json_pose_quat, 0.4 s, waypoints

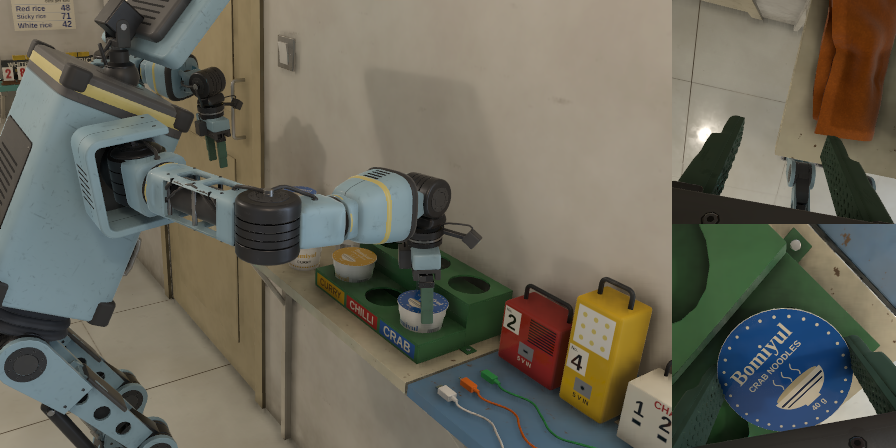R 470 -564 78, 7 -5 -100, -55 -83 1, 89. L 427 269 123, 11 1 -99, 1 -100 0, 60. Base. Camera -281 -1426 692, 50 78 -38, 85 -53 3
{"right": {"position": [0.470, -0.564, 0.078], "rotation": [0.016, 0.956, -0.289, 0.040], "gripper": 0.089}, "left": {"position": [0.427, 0.269, 0.123], "rotation": [0.003, -0.999, -0.005, -0.053], "gripper": 0.060}, "base": [0.000, 0.000, 0.000]}

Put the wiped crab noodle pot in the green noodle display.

{"right": {"position": [0.470, -0.563, 0.078], "rotation": [0.016, 0.955, -0.295, 0.040], "gripper": 0.100}, "left": {"position": [0.427, 0.270, 0.123], "rotation": [0.001, -0.999, -0.005, -0.049]}}
